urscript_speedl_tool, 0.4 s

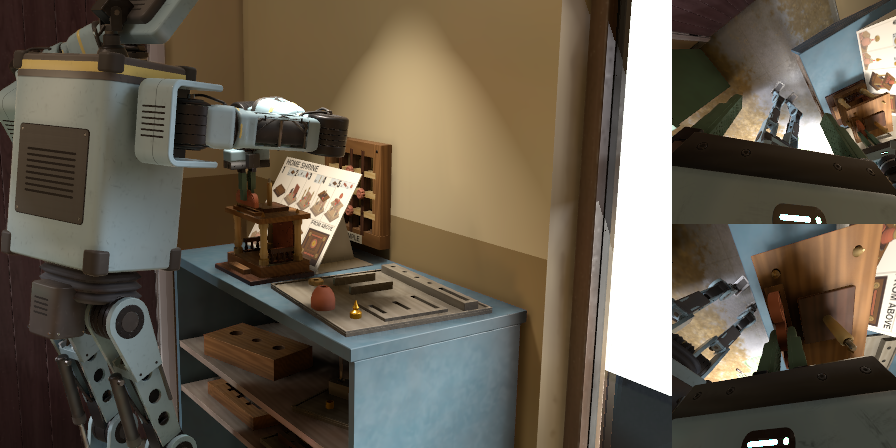R -228 398 2220, 0 100 0, 84 0 54, 11. L -547 190 2415, 0 100 0, 99 0 -17, 110. Base. Camera 610, 0 21 98, 100 0 0

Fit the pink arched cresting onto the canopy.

speedl(in_tool([-0.006, 0.001, 0.015, 0.00, 0.00, 0.00]), a=5) # right
rq_move(255) # right
speedl(in_tool([0.000, 0.000, 0.000, 0.00, 0.00, 0.00]), a=5) # left
rq_move(0) # left
set_base([0.000, 0.000, 0.000])
